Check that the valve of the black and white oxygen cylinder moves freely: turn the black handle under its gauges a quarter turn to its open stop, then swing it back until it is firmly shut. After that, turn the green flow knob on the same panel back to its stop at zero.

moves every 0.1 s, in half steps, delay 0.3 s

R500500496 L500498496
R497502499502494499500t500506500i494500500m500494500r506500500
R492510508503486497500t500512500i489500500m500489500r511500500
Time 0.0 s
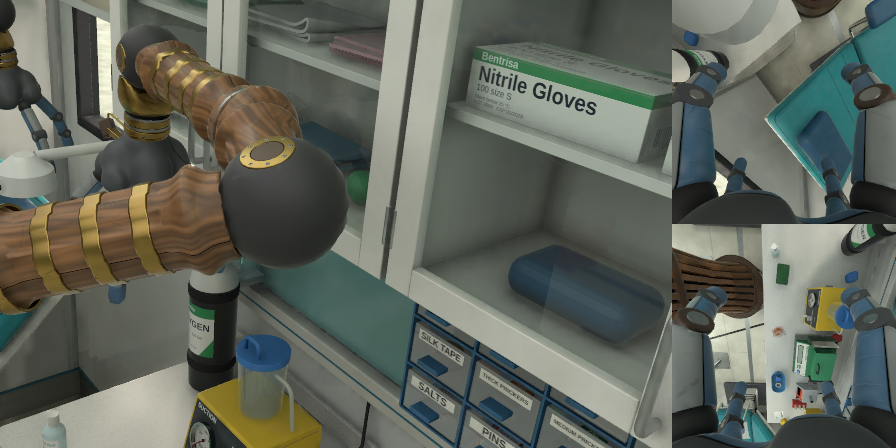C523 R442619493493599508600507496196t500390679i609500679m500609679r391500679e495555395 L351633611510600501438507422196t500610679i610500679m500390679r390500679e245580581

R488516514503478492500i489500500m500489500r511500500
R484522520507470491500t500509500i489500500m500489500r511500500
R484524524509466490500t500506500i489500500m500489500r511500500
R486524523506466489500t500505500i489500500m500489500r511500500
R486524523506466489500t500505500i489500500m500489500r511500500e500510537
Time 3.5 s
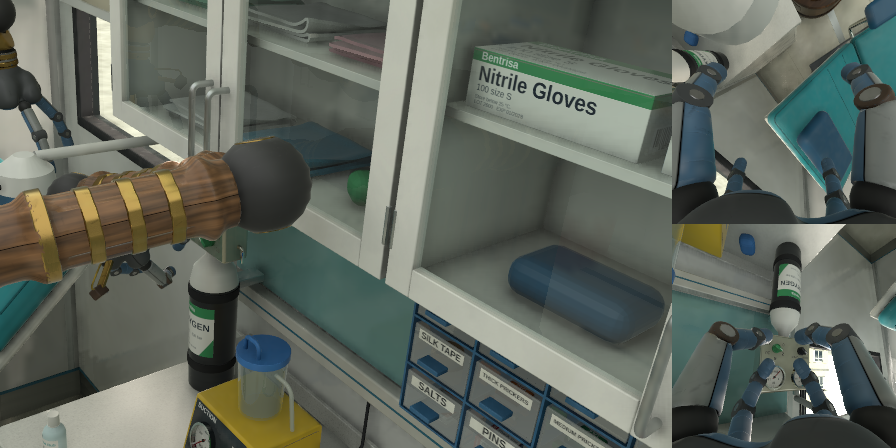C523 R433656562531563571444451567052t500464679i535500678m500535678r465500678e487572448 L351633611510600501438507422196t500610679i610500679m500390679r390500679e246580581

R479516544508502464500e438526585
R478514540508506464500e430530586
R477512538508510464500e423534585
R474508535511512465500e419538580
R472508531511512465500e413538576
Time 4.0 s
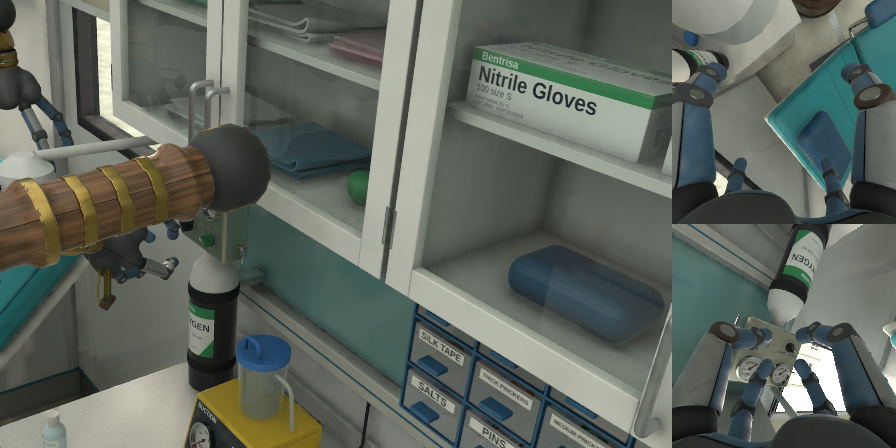C523 R429661576546544577428469562054t500463679i536500679m500536679r464500679e474576469 L351633611510600501438507422196t500610679i610500679m500390679r390500679e246580581

R471506530509514466500
R471504528509516466500
R473506523508518468500
R477504518506516473500
R481500512507514480500
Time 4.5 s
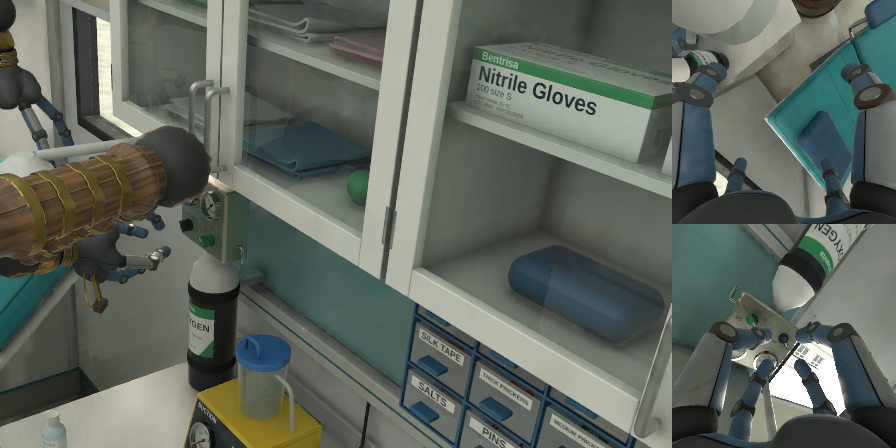C523 R423662586565519574427489567054t500463679i536500679m500536679r464500679e452585490 L351633611510600500438506422196t500610679i610500679m500390679r390500679e246579581

R486500508504510485500
R491500504502506490500
hold
hold
hold
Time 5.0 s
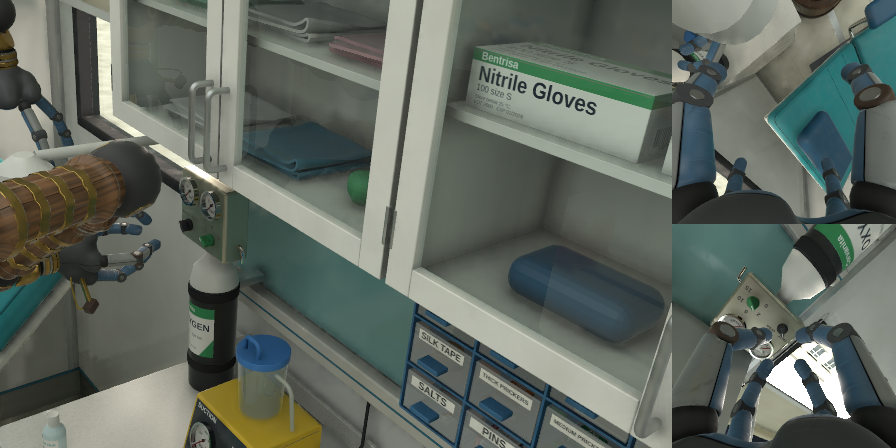C523 R418663591576501565435500576054t500463679i536500679m500536679r464500679e433596500 L351633611510600500438507422196t500610679i610500679m500390679r390500679e246579581

hold
R500496496
R499496494e494496502
R499496494
hold
hold
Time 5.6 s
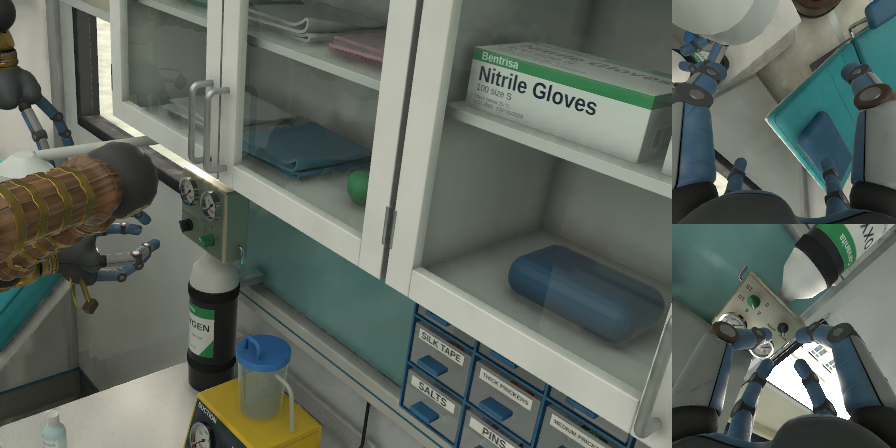C523 R418663591576500565435500576054t500463679i536500679m500536679r464500679e432596500 L351633611510600500438507422196t500610679i610500679m500390679r390500679e246579581

R501498497t500501500
R511496506t500505500i495500500m500495500r505500500
R522496517
R534494529t500505500m500495500r505500500
R544494536t500505500i495500500m500495500r505500500e506496498
R544494536t500505500i495500500m500495500r505500500e506494498
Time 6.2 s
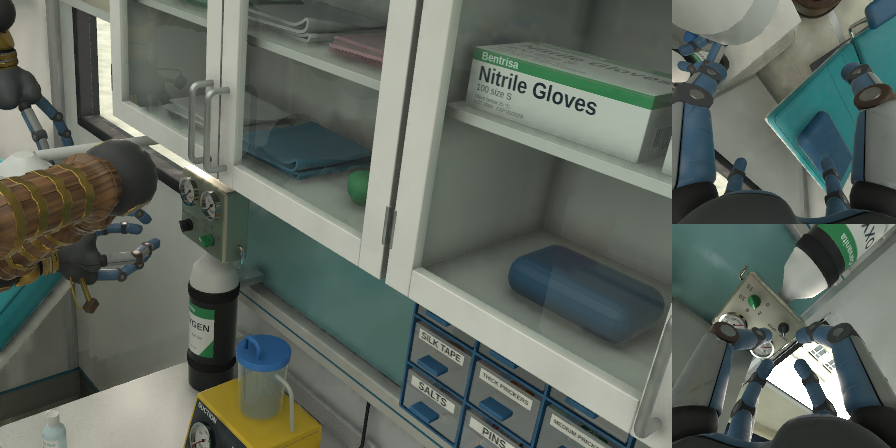C523 R418662592576500565435500576052t500465679i536500679m500536679r464500679e432595500 L351633611510600500438507422196t500610679i610500679m500390679r390500679e246579581

R539494531t500505500i495500500m500495500r505500500e506500498
R530496524t500505500i495500500m500495500r505500500
R522498517t500505500i495500500m500495500r505500500e506516498 L498496496
R512500508t500505500i495500500m500495500r505500500e512524493
R507498501t500505500i495500500m500494500r506500500e510520493
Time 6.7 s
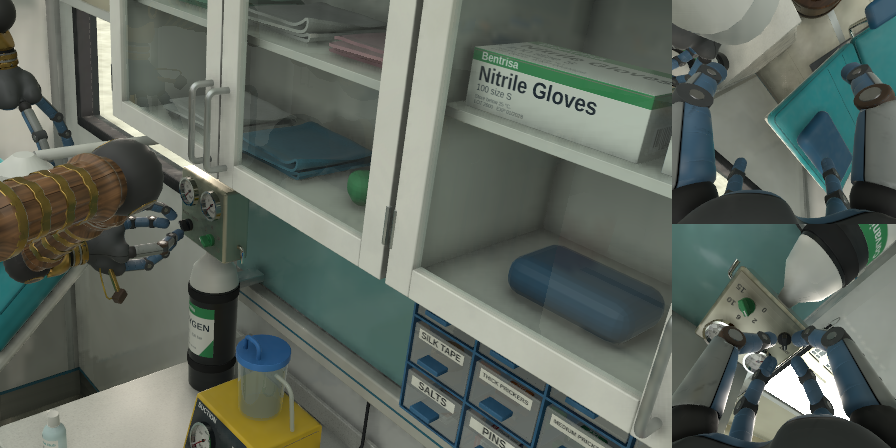C523 R430661601576500565435500576036t500473679i528500679m500528679r472500679e434595499 L351633611510600500438507422196t500610679i610500679m500390679r390500679e246579581

Rt500505500i495500500m500494500r506500500e505510496
Rt500505500i495500500m500494500r506500500
Rt500505500i494500500m500494500r506500500
Rt500505499i494500499m500499499r506500499
Rt500501499i499500499r506500499
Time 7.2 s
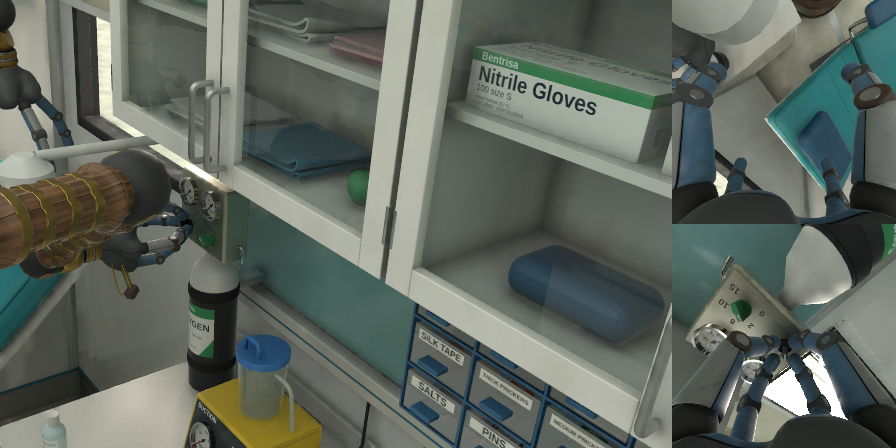C523 R433661605576500565435500576021t500480679i521500679m500521679r479500679e437598498 L351633611510600500438507422196t500610679i610500679m500390679r390500679e246579581

Rt500506497i491500495m500489495r509500495
Rt500515491i477499486m500474486r522500486
Rt500524484i464499475m499462475r533501475
R498498496503500501500t500525483i463498473m498462472r534502474
R498496494514500512500i465497474m496466474
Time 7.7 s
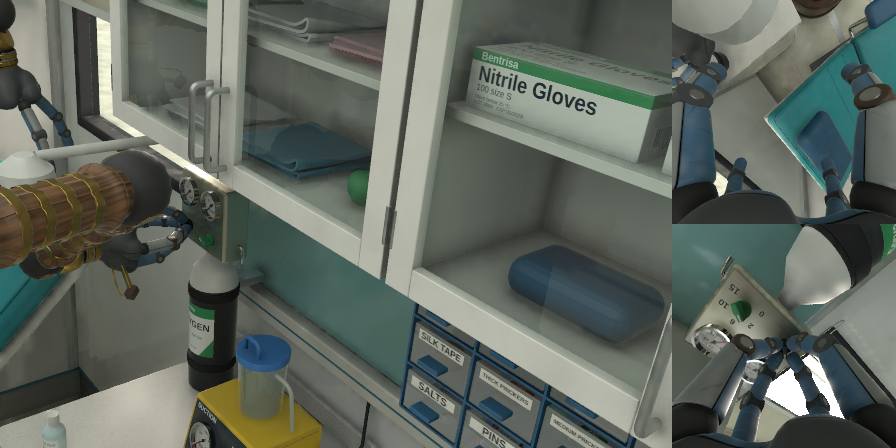C523 R433661605576500565435500576015t500484679i519501679m500519679r485500680e437598498 L351633611510600500438507422196t500610679i610500679m500390679r390500679e246579581

R498496494531500526500i466496475r532504476
R498498494550500542500m495466475e514542487
R498498494565500555500i466495475
R498496494572500561500e519558479
R498496494574500562500
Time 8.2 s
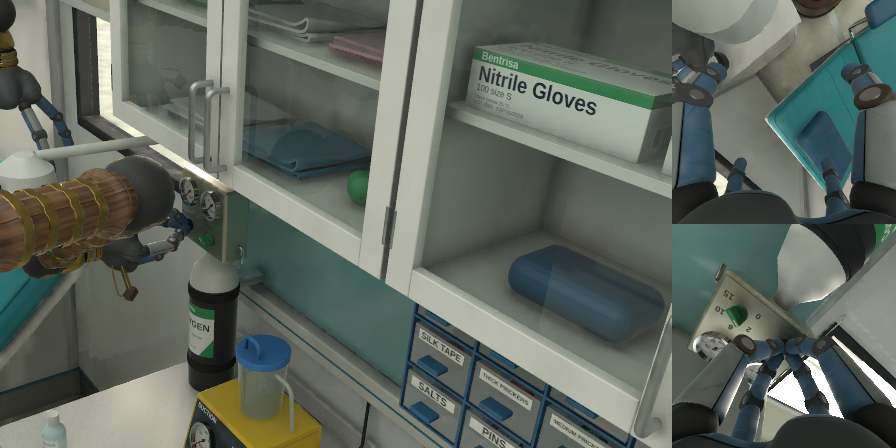C523 R434662605576501565436485575007t500487677i514502678m503513678r489498677e439601496 L351633611510600500438507422196t500610679i610500679m500390679r390500679e246579581

R498496494574500562500i466494475m494467475r531505476e510562478
R498496494573498560500
R498496494567498554500e506556478
R498496494557500547500t501524483i466493474m493467475r531506476
R498494494546500537500e496538486
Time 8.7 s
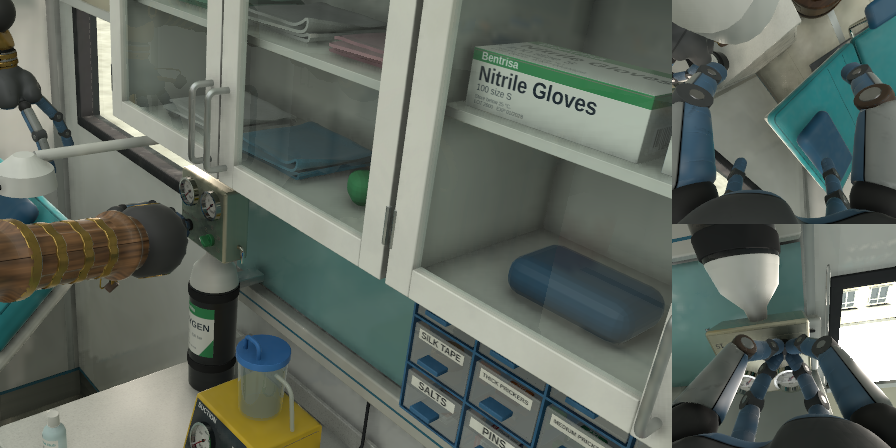C523 R433662605576501564467415541007t500487678i514502678m503513678r488498677e444616490 L351633611510600500438507422196t500610679i610500679m500390679r390500679e245580581

R498494494533500527500
R498494494519500514500
Rt501524483i466493474m490467475r530506477
hold
R496494495
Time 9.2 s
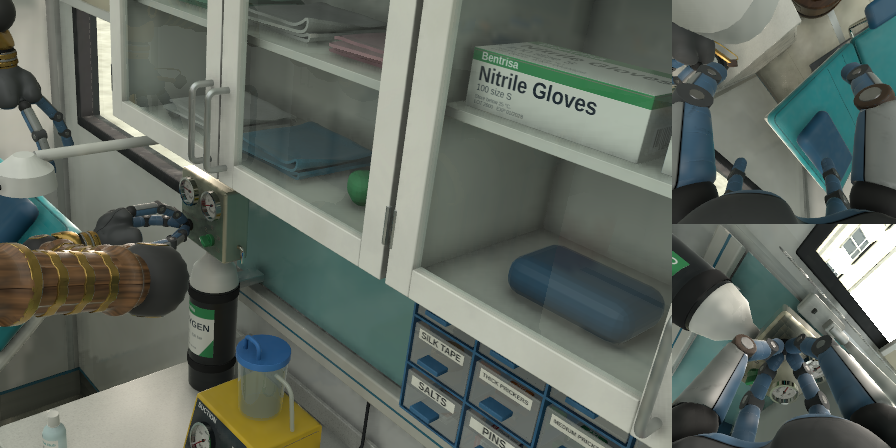C523 R434662605576501565506400494007t500487678i515501678m504513678r489498677e446628485 L351633611510600500438507422196t500610679i610500679m500390679r390500679e245579581

R496494495500500500500t501525483m488467475
R496494495488500488500t501525483i466493474
R496494495471498473500t502525483i466492474r530507477e496472515
R498494494449500457500t502525483
R498496494431500440500t502524483e488440529
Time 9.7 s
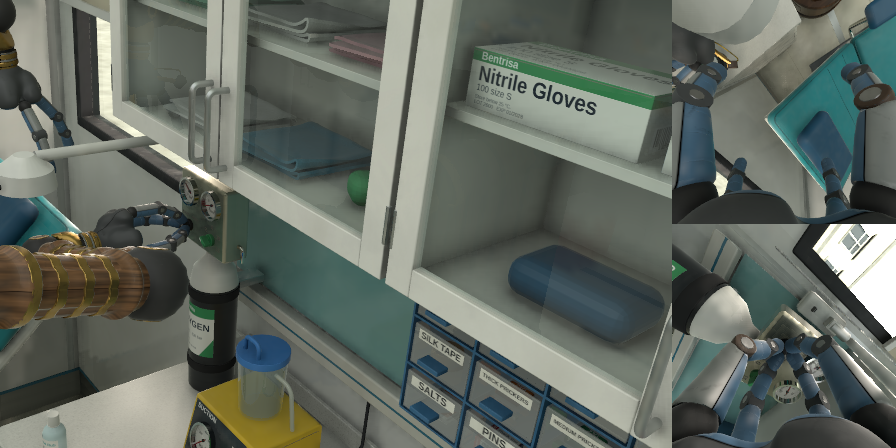C523 R434662605576501565507401493008t500486678i515501678m504513678r489499677e446628485 L351633611510600500438507422196t500610679i610500679m500390679r390500679e246580581

R498496494424500434500t502524483i466490474m489467475
R496496495422500433500t502524483r531509477e477438532
R496496495422500433500t502524483i466489474e472434531
R498496494423502433500t502524483
R498496494430502438500t502524483m489467475r531510476e467448525
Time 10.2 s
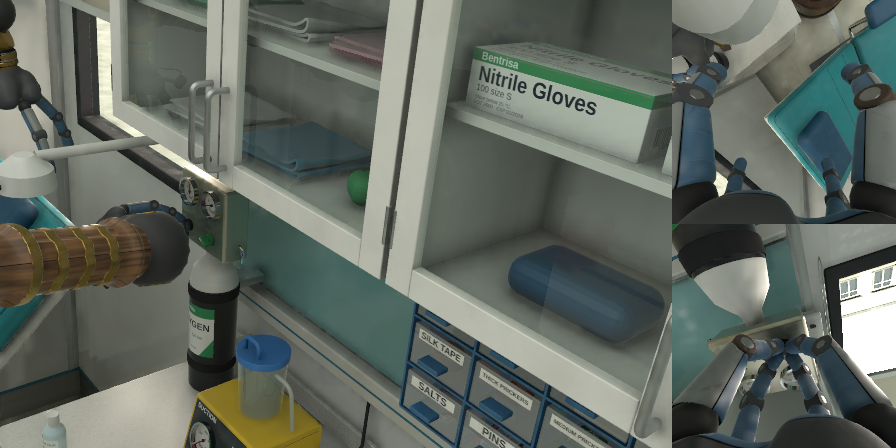C523 R433662605576500566469412536007t500487677i514502678m503513678r489498677e445615490 L351633611510600500438507422196t500610679i610500679m500390679r390500679e245580581

R498496494439502450500t502524483i466488473
R498496494452502459500t502524483m488467475e474466515
R498496494466502471500t502524483i466487473
R498496494480502484500t502525483
Rt502525483i466486474r532512476
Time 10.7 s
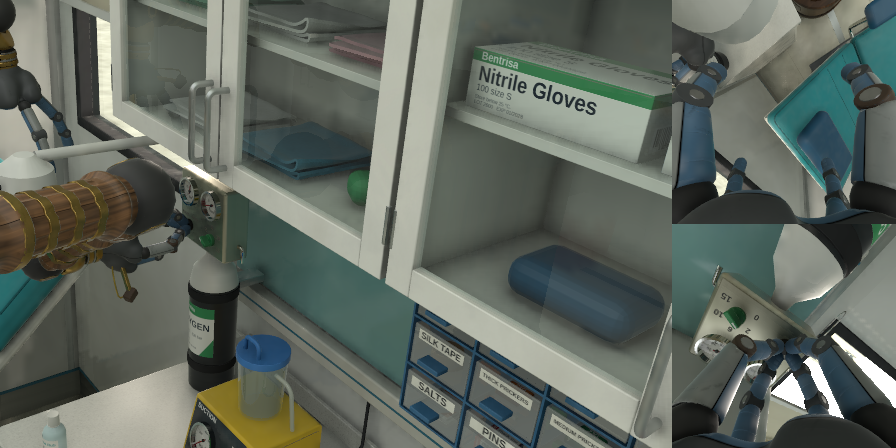C523 R433662605576500565435492576007t500487677i514502678m502513678r488498677e438600497 L351633611510600500438507422196t500610679i610500679m500390679r390500679e246579581

Rt502524483i466485474
Rt502524482i466484473r532513475
Rt502519488i471491480m497475483r526506482
R497496493t501507496i490496495m497491495r509504495
R494496492t500499500i501500500m500501500r499500500
R490496487t500499500r499500500
R483496481t500498499i501499499m499501499r499500499
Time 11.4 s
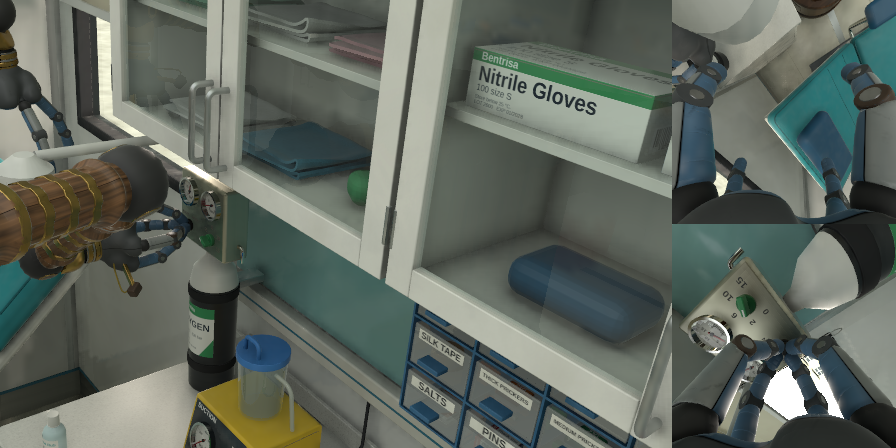C523 R433662605576500565436514575007t500487677i514503677m501513678r488497677e436597499 L351633611510600500438507422196t500610679i610500679m500390679r390500679e246579581

R478496474t500498499i501499499m499501499r498500499
R481496471t500494500i506499500m499506500r493501500e496494502
R494498466499500498500t500488501i512498501m500512501r487502501
R507498460496500495500t500488501i512498501m500513501r487502501
R520498455493500494500t500491501i509498501r490502501
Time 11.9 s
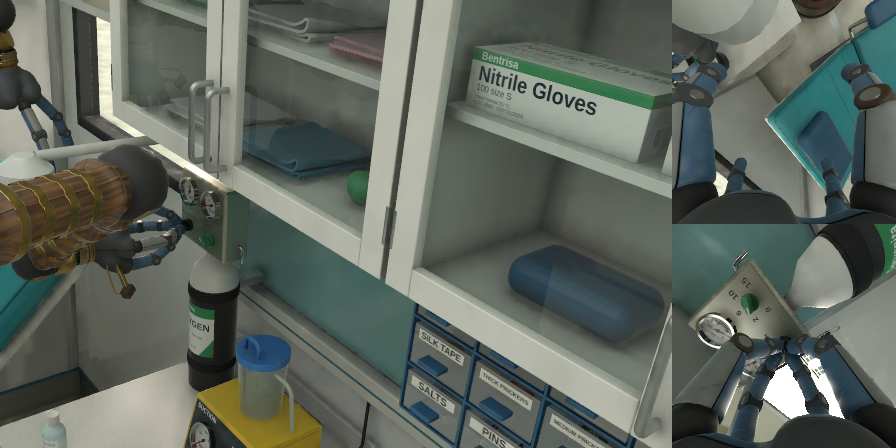C523 R430661602576500565436514575012t500484677i516503677m501515678r486497677e436596498 L351633611510600500438507422196t500610679i610500679m500390679r390500679e246579581

R528500453493500494500
R536498456495502493500i502499501r497501501e523484488
R538496462495502493500
R535498470494500496500
R534500477494500496500
